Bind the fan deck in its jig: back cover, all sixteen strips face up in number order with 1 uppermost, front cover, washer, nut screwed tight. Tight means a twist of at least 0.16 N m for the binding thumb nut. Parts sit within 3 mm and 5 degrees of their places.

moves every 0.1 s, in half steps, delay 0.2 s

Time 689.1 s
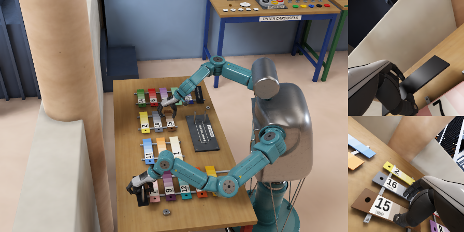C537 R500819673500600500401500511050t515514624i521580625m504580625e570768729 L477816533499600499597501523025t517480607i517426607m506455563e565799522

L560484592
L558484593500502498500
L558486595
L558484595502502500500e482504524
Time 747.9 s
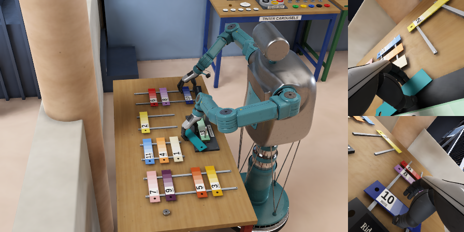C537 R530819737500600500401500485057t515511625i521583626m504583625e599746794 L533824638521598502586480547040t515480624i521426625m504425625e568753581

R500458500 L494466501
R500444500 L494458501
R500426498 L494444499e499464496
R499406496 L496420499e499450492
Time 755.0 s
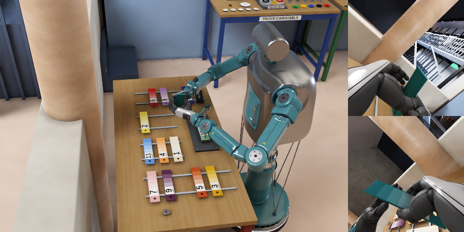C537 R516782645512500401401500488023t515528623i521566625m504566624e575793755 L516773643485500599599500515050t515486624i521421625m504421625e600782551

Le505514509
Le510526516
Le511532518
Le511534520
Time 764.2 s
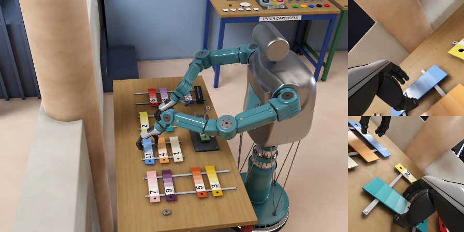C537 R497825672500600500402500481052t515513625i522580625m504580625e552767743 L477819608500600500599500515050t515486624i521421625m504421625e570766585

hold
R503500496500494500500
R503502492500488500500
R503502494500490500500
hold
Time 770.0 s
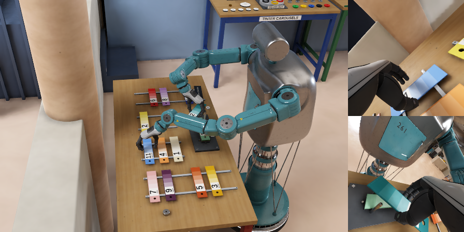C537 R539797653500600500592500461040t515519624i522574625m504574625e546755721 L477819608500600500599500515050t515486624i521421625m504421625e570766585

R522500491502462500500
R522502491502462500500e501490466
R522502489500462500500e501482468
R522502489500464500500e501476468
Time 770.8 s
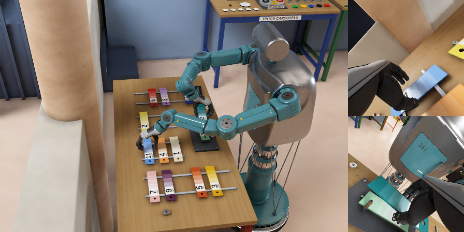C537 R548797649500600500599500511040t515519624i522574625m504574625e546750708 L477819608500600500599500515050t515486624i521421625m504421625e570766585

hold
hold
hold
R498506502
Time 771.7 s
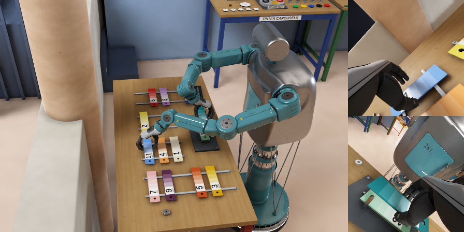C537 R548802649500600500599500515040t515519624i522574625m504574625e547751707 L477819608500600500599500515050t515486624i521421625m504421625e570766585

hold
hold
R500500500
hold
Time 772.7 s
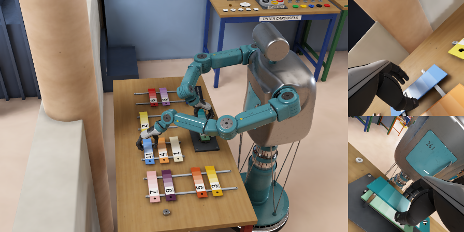C537 R548804649500600501599500515040t515519624i522574625m504574625e547752706 L477819608500600500599500515050t515486624i521421625m504421625e570766585

R500510500
R500508500
hold
hold
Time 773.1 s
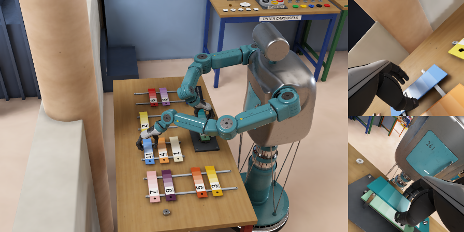C537 R548805649500600502599500516040t515519624i522574625m504574625e547753706 L477819608500600500599500515050t515486624i521421625m504421625e570766585

R500518500498500500500 L500514502
R500536502496500499500 L501526504
R500550502496500499500 L502532502
R498554500e504522499 L500526502
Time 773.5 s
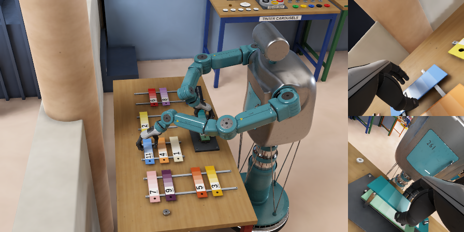C537 R548809649500600501599500516040t515519624i522574625m504574625e547755706 L477822608500600500599500515050t515486624i521421625m504421625e570767586

R500548500 L500516500
R500532500
R500518500
hold
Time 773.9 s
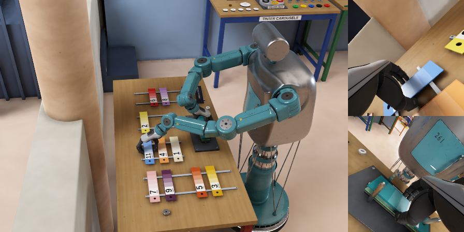C537 R548818649500600500599500516040t515519624i522574625m504574625e548759706 L477825608500600500599500515050t515486624i521421625m504421625e570769587

hold
Rt501512499i499492499m501495499 Lt500496500i500503500m501502500
Rt500504500i500497500m500498500 Lt500494500i500505500m501505500
Rt500499500i500501500m500501500 Li500505500
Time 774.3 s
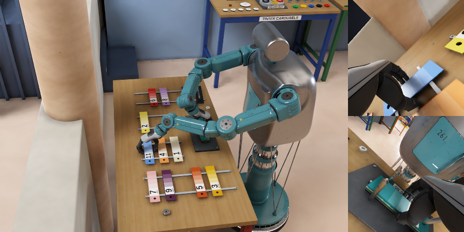C537 R548819649500600500599500516040t515519624i521574625m505574625e548760705 L477825608500600500599500515047t515484624i521422625m504422625e570769587

Ri500501500 Lt500495500i500505500m500505500
Rt500499500i500502500m500502500 Lt500498500i500501500m499500500
Rt500498500i500502500m500503500 Lt501491498i500504499m500502499
Rt500496500i500504500m500504500 Lt501485497i499508499m500503499
Ri500503500 Lt501484497i499510499m500505499
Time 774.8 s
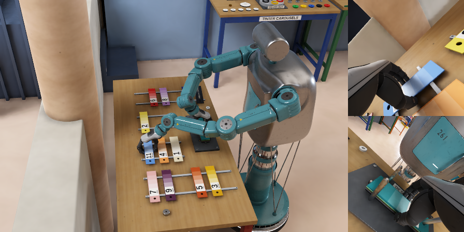C537 R548819649500600500599500516044t515517624i521576625m504576625e548760705 L477825608500600500599500515043t515482625i521425625m504425625e570769587

Rt500498500 Li500511498m500506499
Lt501485497i500511498
R500496500
R500482500 Lt501484497
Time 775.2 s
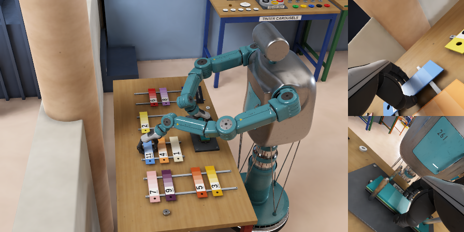C537 R548819649500600500599500516051t515514624i521579625m504580625e548760705 L477825608500600500599500515040t515480624i521426625m504425625e570769587

R500466502500502500500
R498446510500510500500
R497430520500520500500e487464542
R493424529500530500500e487460559
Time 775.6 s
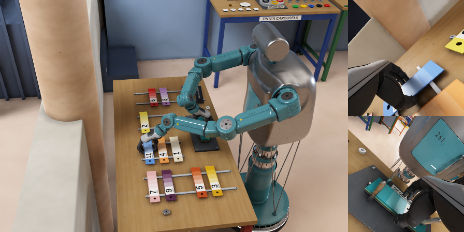C537 R548812650500600500599500513051t515514624i521579625m504580625e547757708 L477825608500600500599500515040t515480624i521426625m504425625e570769587

R492430535500536498500e491466567
R492454537500538498500
R492480539500538500500 L500498500
R492496539500538500500 L500486500
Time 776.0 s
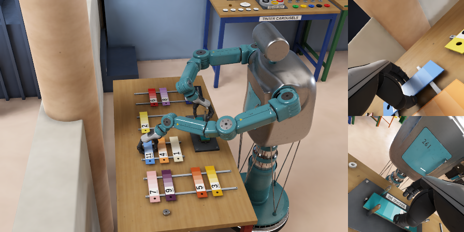C537 R546799657500600500599500489051t515514624i521579625m504580625e545750721 L477825608500600500599500515040t515480624i521426625m504425625e570769587

R492500539500538498500 L504470503
R494502538500538498500 L520462511
R494502538500538500500 L541460523e512496453
R492500537500538500500 L561460534
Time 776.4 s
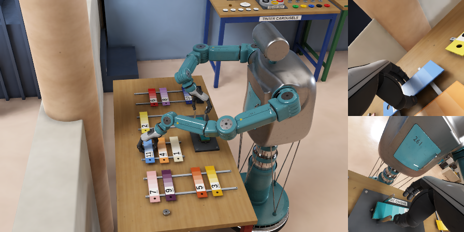C537 R545798665500600500592500461051t515514624i521579625m504580625e547751736 L479820609500600500599500515040t515480624i521426625m504425625e570768584

R492500537500538500500e520492566 L576460545
R492500537500538500500 L585462550
R492498537500538500500 L587464550
R492500537500538500500 L585464550
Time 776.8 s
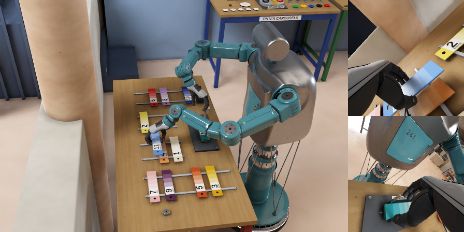C537 R543798673500600500578500437051t515514624i521579625m504580625e551750749 L494812618499600500599501515040t515480624i521426625m504425625e574769574

R492502539500538500500 L585462550e504496488
R492500539500538500500 L585462550
R492500537500538500500 L585462548
R492504537500538500500 L585462550
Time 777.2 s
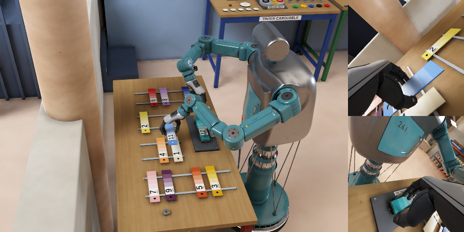C537 R541798681500600500557500418051t515514624i521579625m504580625e557749762 L512804628499600500599501515040t515480624i521426625m504425625e576769571

R492508537498538500500 L585464552
R492510539500538500500 L587474552e486496526
R492514539500538500500 L588484555e482478525
R494514538500538500500 L589494553e475460526
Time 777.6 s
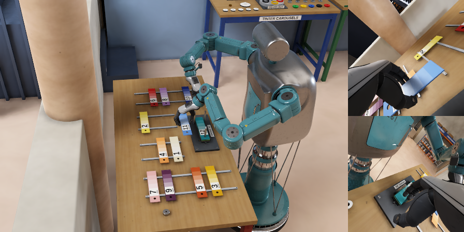C537 R540800689500600500532500405051t515514624i521579625m504580625e565749772 L530797639499600500599501515040t515480624i521426625m504425625e574769574

R494516538500538500500 L583504550e475454530
R492516537500538500500 L561514536e480464525
R492514537500538500500 L535518520e489474517
R492516537500538500500 L515514508e495488507
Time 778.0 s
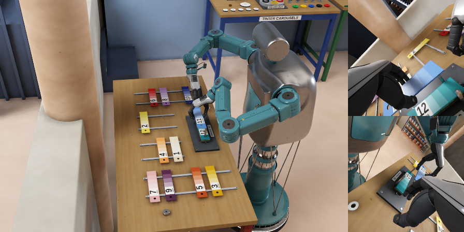C537 R538802696500600500508500400051t515514624i521579625m504580625e573749780 L545797648499600500599501515040t515480624i521426625m504425625e569761580

R492516537500538500500 Le498494502
R492516539500538500500
R492514539500538500500
R492514537500536500500
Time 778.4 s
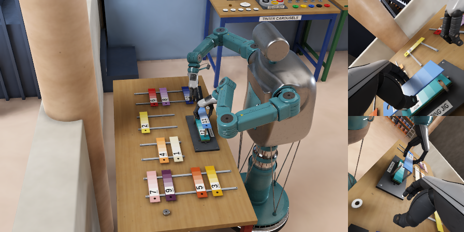C537 R536806705500600500476500403051t515514624i521579625m504580625e582749786 L549799649500600500599500515040t515480624i521426625m504425625e569759581

R492516537500536500500
R492516537500538500500
R494514538500538500500
R494514538502538500500
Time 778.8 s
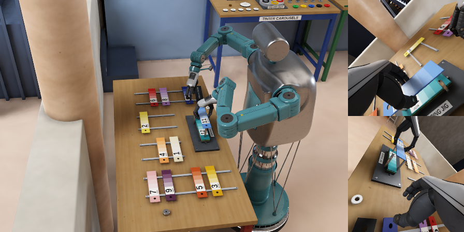C537 R535809712500600500454500411051t515514624i521579625m504580625e589748790 L549799649500600500599500515040t515480624i521426625m504425625e569759581

R492516539502538500500
R492516539500538500500
R492516537500538500500
R492514537500540500500
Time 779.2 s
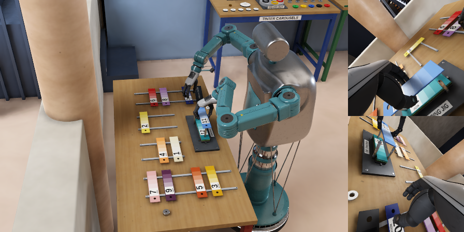C537 R533812721500600500428500430051t515514624i521579625m504580625e595748792 L548799649500600500599500515040t515480624i521426625m504425625e569759581

R492514537500540500500
R492514537500538500500
R492516537500538500500
R492516539500538500500
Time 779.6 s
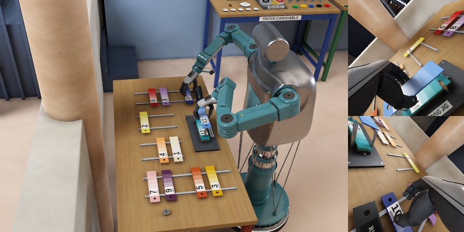C537 R532815728500600500413500450051t515514624i521579625m504580625e599747793 L548799649500600500599500515040t515480624i521426625m504425625e569759581

R492514535500536500500
R496512528500528500500 Lt500485497m501506498
R497508518502520500500
R498504510502510500500
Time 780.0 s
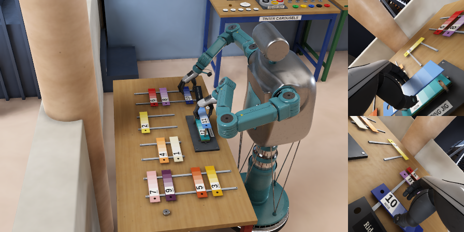C537 R530819736500600499403500476051t515514624i521579625m504580625e600747794 L548799649500600500599500515040t515480624i521426625m504425625e569759581

hold
hold
R500500500
hold
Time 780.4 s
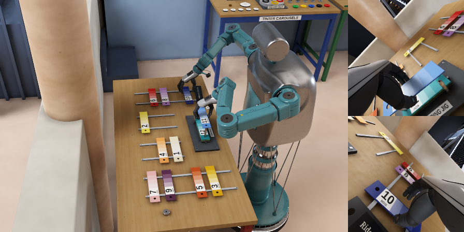C537 R530819737500600500402500481051t515514624i521579625m504580625e600747794 L548799649500600500599500515040t514480624i521426625m505425625e569759581

L500506500502498500500
L498512500502496500500e500496498
L498516500502496500500e498488498
L498516500e498488500
L500518500e498490498
L500516500e500494500
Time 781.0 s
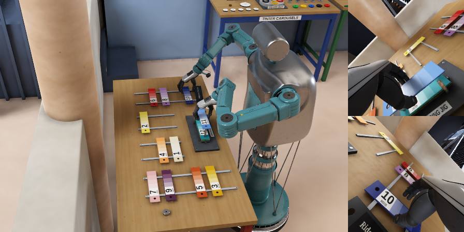C537 R530819737500600500402500481051t515514624i521579625m504580625e600747794 L548802650500600501598500517040t514480624i521426625m505425625e569758580

L500510500e500496500
hold
Lt502484497
hold
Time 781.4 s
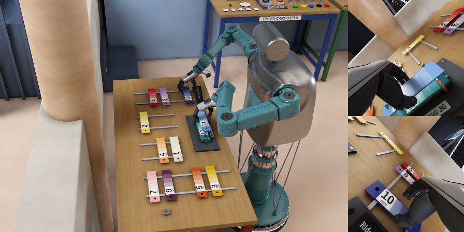C537 R530819737500600500402500481051t515514624i521579625m504580625e600747794 L548805650500600501598500518040t514480624i521426625m505425625e569757580

R500502500 L500502500
R500514500500504500500 L500516500
R502526500500508500500 L500532500
R502530500 L500548500
R500526500 L500554500
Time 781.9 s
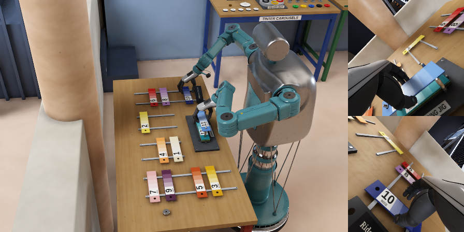C537 R530821737500600500402500483051t515514624i521579625m504580625e599748793 L548807650500600501598500517040t514480624i521426625m505425625e569759580

R500518500 L500546500
L500532500
L500516500
hold
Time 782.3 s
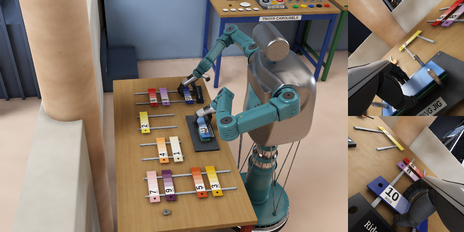C537 R530826737500600500401500484051t515514624i521579625m504580625e598749793 L548817650500600501598500518040t515480624i521426625m505425625e570764580

hold
Rt500506500i500495500m500495500 Lt501492499i500505499m500503500
Lt500501500i500501500m500501500
Ri500495500m500495500 Li500499500m500499500
Rt500501500i500498500m500495500 Lt500501500i500498500m500498500
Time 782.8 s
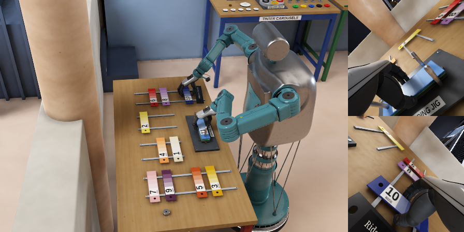C537 R530826737500600500401500484044t515517625i521576625m504576625e598749793 L548818650500600501598500518041t515481624i521425625m505425625e570765580

Rt500502500m500499500 Lt500501500i500497500m500497500
Rt501509499i499495499m500498499 Lt500502500i500497500m500497500
Rt501515497i499491498m500497498 Lt500503500i500497500
Rt501517496i499490498m500495498 Lt500503500
Ri500489498m500494499
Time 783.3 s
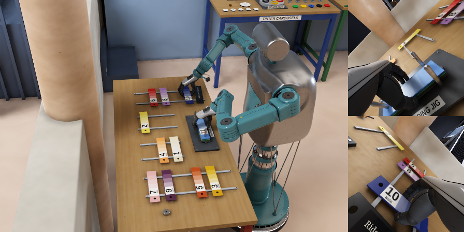C537 R530826738500600500401500484041t515519624i521574625m504575625e598749793 L548818650500600501598500518048t514484624i521421625m505421625e570765580

Rt501516497 Lt501501500
L500492500m499499500e496488499
L500476500
R500490500 L497454493
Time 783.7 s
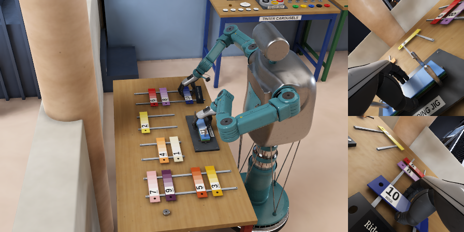C537 R530826737500600500401500484040t515519624i521574625m504575625e598749793 L548817649500600501598500517050t515486624i521420625m504420625e570764580

R500474498 L493436481
R503460484 L483424465
R508452461 L478418450e510446449
R512452435 L469434430
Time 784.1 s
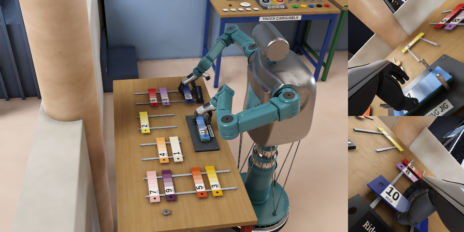C537 R530820735500600500401500484040t515519624i521574625m504575625e599748793 L546803644500600501598500517051t515486624i521420625m504420625e570757576

R516450413e445504479 L462464411
R518450402 L455488400
R512448399 L452498395
R510450398 L454506397
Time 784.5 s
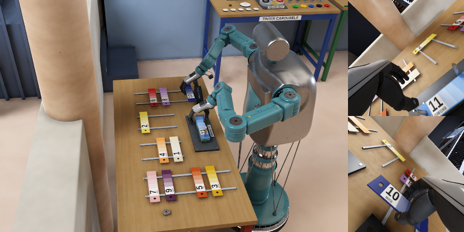C537 R534809717500600500401500484040t515519624i521574625m504574625e589749789 L537796626500600501598500517051t515486624i521420625m504420625e577750560

R508450398 L456516398498502500500e557498436
R515456395e402496419 L455524400e555500446
R523468394e406494406 L455530402e552504456
R531480394e412498395 L457534402e546508465
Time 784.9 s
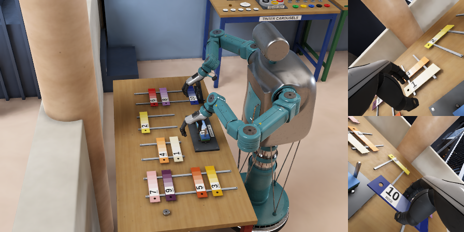C537 R536799695500600500401500484040t515519624i521574625m504574625e568750775 L528799604500600501599499516051t515486624i521420625m504420625e589750546

R535488394e421506384 L457538402e541510470
R532492392e433506376 L457536402e532508477
R526494389e446506370 L457536402e525508484
R524498388e460500370 L457536402e518508489
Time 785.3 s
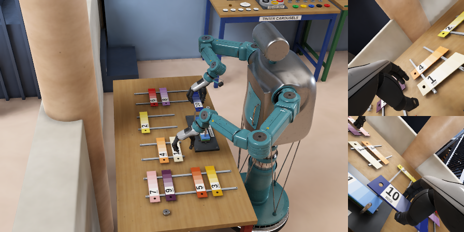C537 R543797673500600500401500484040t515519624i521574625m504574625e551750751 L519807583501600501599499516051t515486624i521420625m504420625e598752540

R524500388e472482372 L457536404500502502500
R521508408e486482397 L457534404
R514516437e497500431 L459536404
R507516469e499508465 L462530419
